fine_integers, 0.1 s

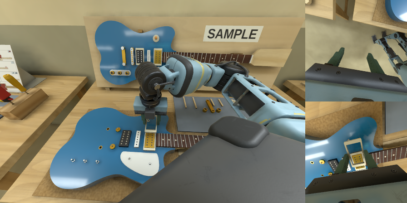R 395 -167 943, -1 0 -100, -59 -81 1, 46. L 354 400 1031, 0 1 -100, -59 -81 0, 70. Base. Head -32 45. Camera 187 -43 1303, 60 -37 -71, -53 -85 0
39489,-16657,94306,29816,-9676,-83,4575,35438,39952,103136,-29813,9775,85,6951,0,0,0,-5575,7852

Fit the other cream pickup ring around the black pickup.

40347,-10356,94238,29912,-9619,-48,3578,35455,39961,103148,-29823,9779,77,6911,2,3,1,-5546,7852
